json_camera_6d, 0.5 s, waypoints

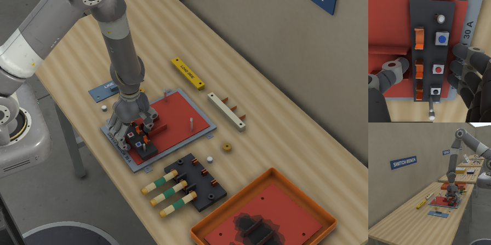R -163 35 1826, 1 68 73, -83 42 -37, 71, tips 0 -48 175, 30 46 178, 0 46 178, -30 46 178. Base. Camera 2293, -4 -66 -75
{"arm": {"position": [-0.163, 0.035, 1.826], "rotation": [0.560, 0.605, -0.566, -0.828, 0.417, -0.374], "gripper": 0.071, "thumb": [0.000, -0.048, 0.175], "index": [0.030, 0.046, 0.178], "middle": [0.000, 0.046, 0.178], "ring": [-0.030, 0.046, 0.178]}, "base": [0.000, 0.000, 0.000]}

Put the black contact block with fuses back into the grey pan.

{"arm": {"position": [-0.157, 0.008, 1.783], "rotation": [0.491, 0.637, -0.595, -0.871, 0.374, -0.319], "gripper": 0.082, "thumb": [0.000, -0.057, 0.176], "index": [0.030, 0.054, 0.178], "middle": [0.000, 0.055, 0.178], "ring": [-0.030, 0.055, 0.178]}, "base": [0.000, 0.000, 0.000]}
